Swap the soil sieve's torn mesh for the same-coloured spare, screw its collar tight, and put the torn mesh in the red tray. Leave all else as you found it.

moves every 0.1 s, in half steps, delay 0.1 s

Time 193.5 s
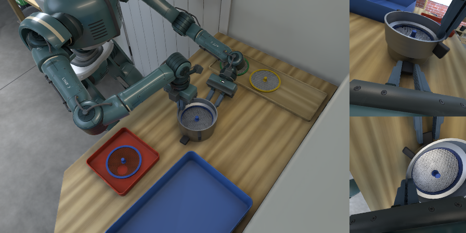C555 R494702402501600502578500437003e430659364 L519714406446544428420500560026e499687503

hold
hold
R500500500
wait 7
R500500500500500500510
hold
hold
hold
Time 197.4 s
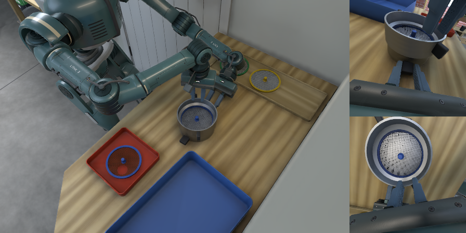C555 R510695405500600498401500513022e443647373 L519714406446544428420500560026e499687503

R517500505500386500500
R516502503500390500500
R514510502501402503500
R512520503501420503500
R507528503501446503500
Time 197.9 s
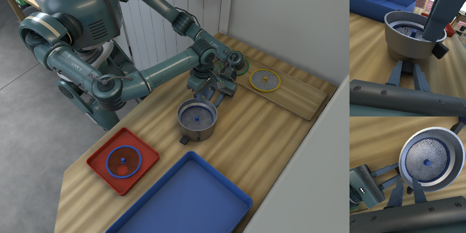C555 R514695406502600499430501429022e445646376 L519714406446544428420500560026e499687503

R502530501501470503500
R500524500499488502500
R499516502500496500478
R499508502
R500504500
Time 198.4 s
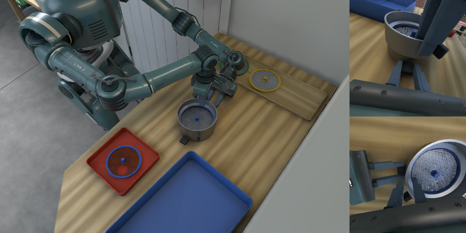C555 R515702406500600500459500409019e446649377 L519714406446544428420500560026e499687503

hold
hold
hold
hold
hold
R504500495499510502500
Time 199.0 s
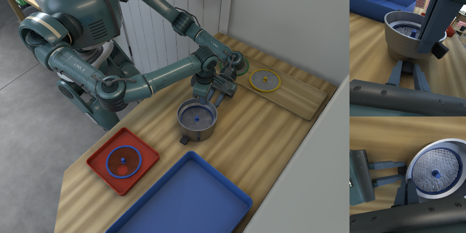C555 R515702407500600501459501409003e446649377 L519714406446544428420500560026e499687503

R510500491499520502500
R520500484497538501500
R525500478497554501500
R529500467498572499500
R530500459498582499500
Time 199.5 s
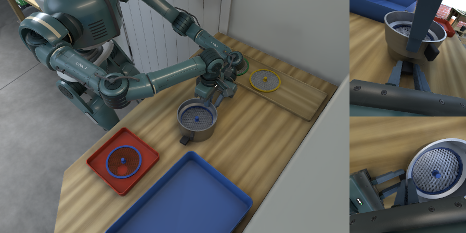C555 R520702403500600501432501426003e448649379 L519714406446544428420500560026e499687503

R527500453497588501500
R519500449497588501500
R511500448497588501500
R503500447497588501500
R495500446497588501500
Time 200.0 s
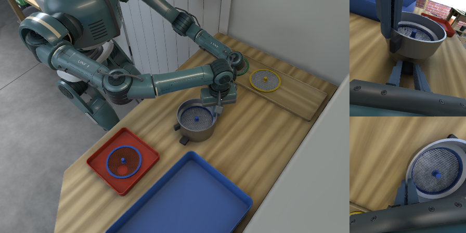C555 R525703391500600501400500498003e450648383 L519714406446544428420500560026e499687503

R488500447497588501500
R477500451497586501500
R471500455497586501500
R464500461497586501500
R459500468497586501500
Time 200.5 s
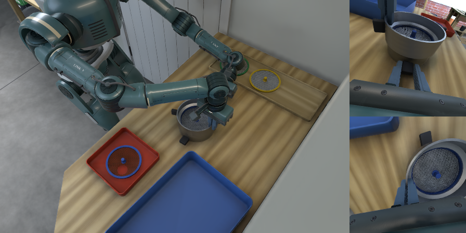C555 R520703378501600501430500571003e446649376 L519714406446544428420500560026e499687503

R454500476497586501500
R449502481497588501500e456514460
R447502491499588502500
R449502498499586502500
R449502507499586502500
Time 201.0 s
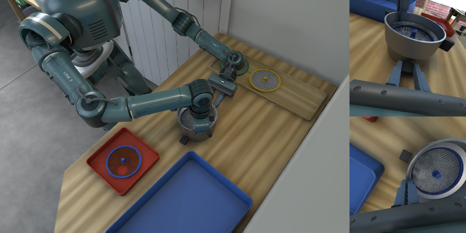C555 R507703373501600501503499600003e434651365 L519714406446544428420500560026e499687503

R451502514499586502500
R455502520500582500500
R461502525498576499500
R468502525497570501500
R474502526497562501500
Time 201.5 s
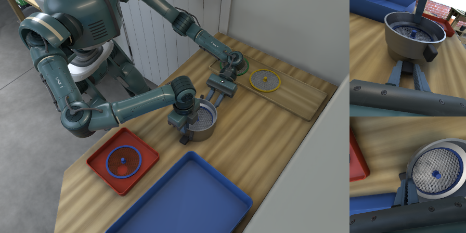C555 R496703378500600501570499572003e424654359 L519714406446544428420500560026e499687503

R480502526497556501500
R483502525497552501500
R488502523498546499500
R490502519497538501500
R495502513497526501500
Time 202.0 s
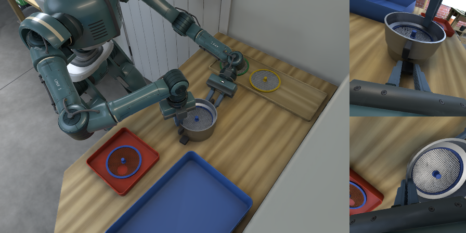C555 R491703385500600501595499532003e422656358 L519714406446544428420500560026e499687503

R496502509497516501500
R497500503497510501500
hold
hold
R498500499499504502500
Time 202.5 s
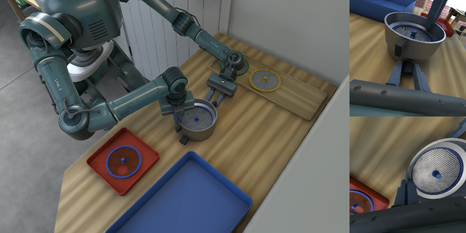C555 R490703387500600501598499521003e422657358 L519714406446544429420500560026e499687502

R498500504497508501500
R499500508497514501500
R497502512497520501500
R497502516497528501500
R499502519497532501500
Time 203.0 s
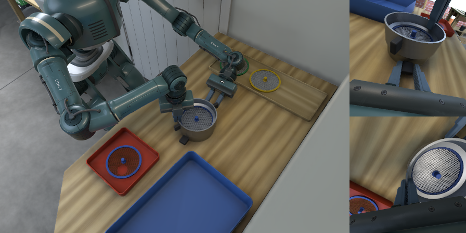C555 R490703389500600501600500509003e422657358 L519714406446544429420500560026e499687503

R500500520497534501500
R500500520497534501500
R503502519497530501500
R503502514497526501500
R502502510499520502500
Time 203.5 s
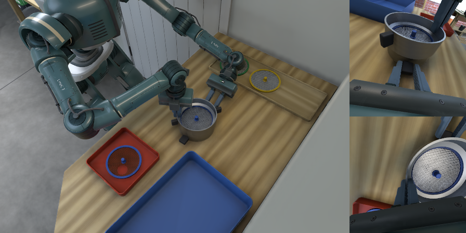C555 R490703394500600501598500481003e424658360 L519714407445544429421500561026e499687502

R501502507497514501500
hold
hold
hold
R502502501499506502500
R503500503499510502500
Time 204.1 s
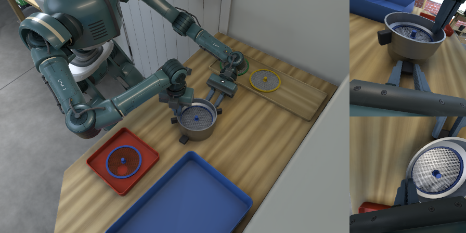C555 R490703395500600501596500474003e425659360 L519714407445544429421500561026e499686502

R504500506498514499500
R503500508498516499500
R504500506497514501500
R504500506497512501500
hold
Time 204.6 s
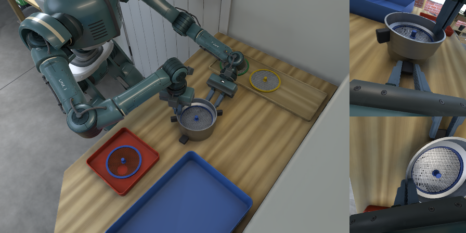C555 R491703397500600501594500465003e426659361 L519714407445544429421500561026e499686502

hold
hold
R504502502500508500500
R505502504500510500500
R504500506497514501500
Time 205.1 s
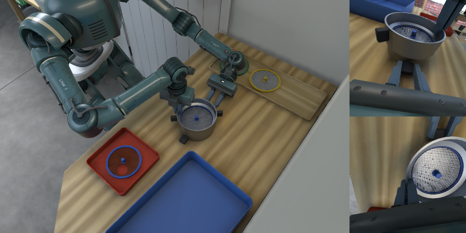C555 R491703397500600501592500462003e426659361 L519714407445544429421500561026e499686502

R506500507497514501500
R506500507498514499500
R505502504500512500500
hold
R504500502
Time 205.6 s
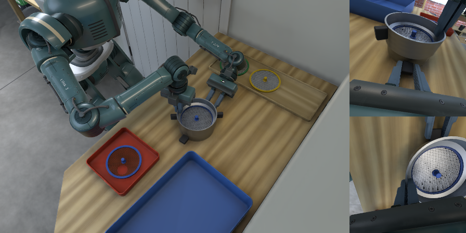C555 R492703398500600501589500455003e427660362 L519714407445544429421500561026e499686502

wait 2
R504500502498508499500
R505500504498510499500
R506500507500512500500
R508500508500514500500
R508500508500514500500
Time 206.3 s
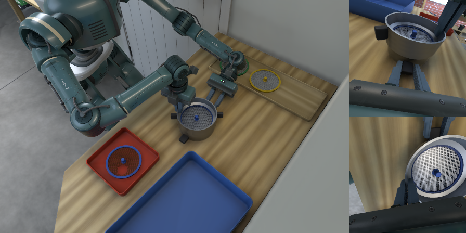C555 R492703399500600501587500451004e428660362 L520714407445544429421500561026e500686502

R508500506500512500500
hold
hold
L494500493500494500515
hold
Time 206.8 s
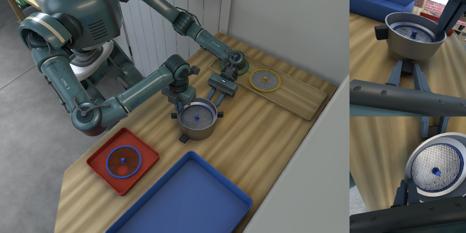C555 R492703399499600501584501447005e428660363 L520714407445544429421500561027e500686502

hold
hold
L499500502500500500516
L502496505
L508490512
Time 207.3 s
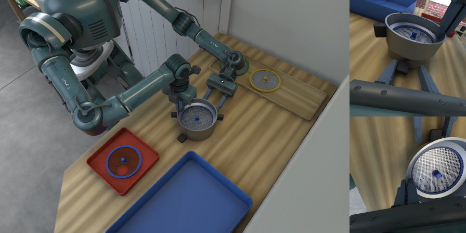C555 R493703400500600500584500445003e429660363 L519714406447544428420500560055e499687503

L515480521
R500500500500500500500 L522472531
R505500498500498500500 L527458540
R512500497500496500500 L531446546
R525500491500492500500 L528440547
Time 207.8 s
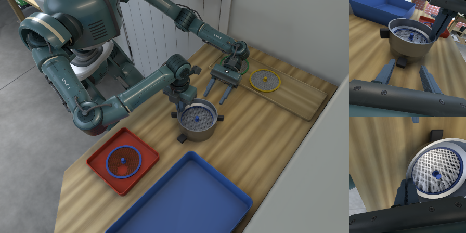C555 R494703400500600500584500446003e429660364 L524706414447544428420500559058e502686508

R539500486500486500500 L523440544
R552500481500482500500 L518452536
R559500477500480500500 L511466524
R565500475500478500500 L506484511
R562500476500478500500 L501494503
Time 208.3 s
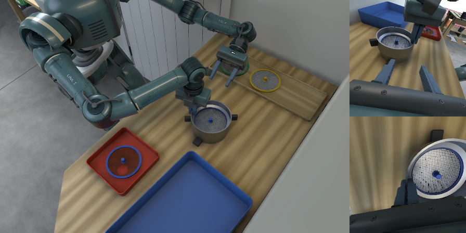C555 R506703395500600501591501459003e436658368 L529693423447544428420500559058e506682516

R557500478500482500500 L500500500
R549500482500484500500
R536500487500488500500
R521500491500492500500
hold
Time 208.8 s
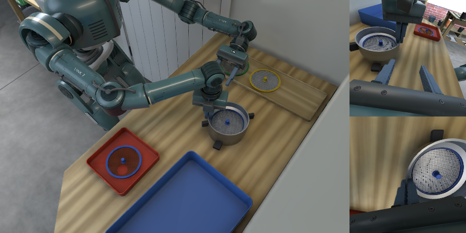C555 R519703390500600501596500473003e445654376 L529693424447544428420500560058e506682516

R503500499
hold
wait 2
R500500500500500500513
hold
hold
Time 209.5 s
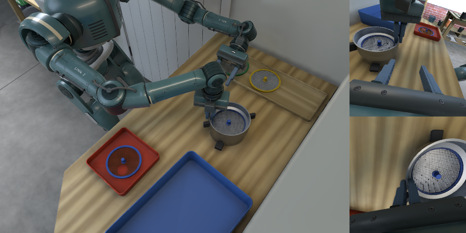C555 R519703390500600500596500474011e446654377 L529693424447544428420500560058e506682516

hold
R500496500500500500524
R500488500
R499474502
R497460501
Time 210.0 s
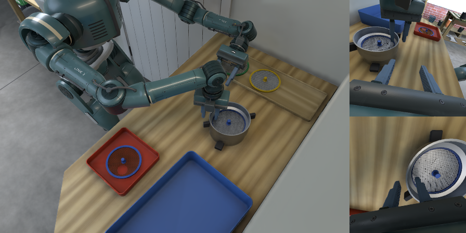C555 R519701390500600500596500474038e446653377 L529693424447544428420500560058e506682516

R490446502
R477436503
R463436506
R453442508
R456456507e474472469
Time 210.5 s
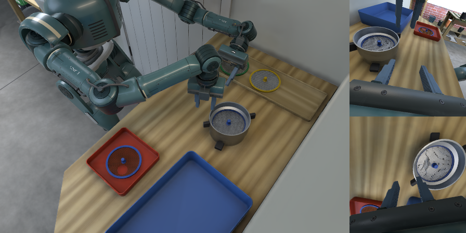C555 R513686391500600500596500474040e443648373 L529693424447544428420500560058e506682516

R467472506e481474479
R480484502e488480486
Re495490496
hold
hold
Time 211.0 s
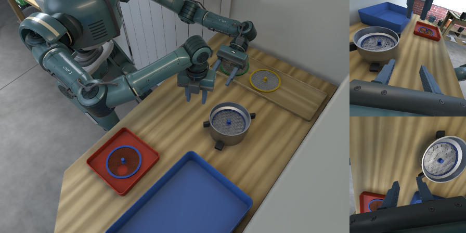C555 R507681392500600500596500474040e438643368 L529693424447544428420500560058e506682516

hold
hold
hold
hold
hold
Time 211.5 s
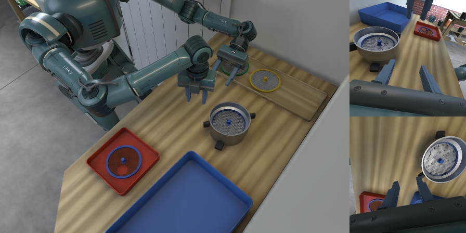C555 R507681392500600500596500474040e438643368 L529693424447544428420500560058e506682516

hold
hold
hold
hold
hold
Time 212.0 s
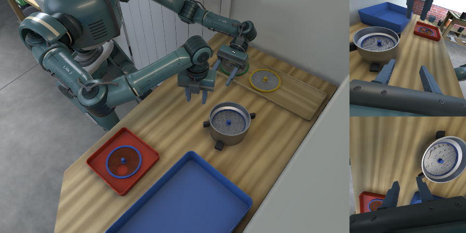C555 R507681392500600500596500474040e438643368 L529693424447544428420500560058e506682516

done
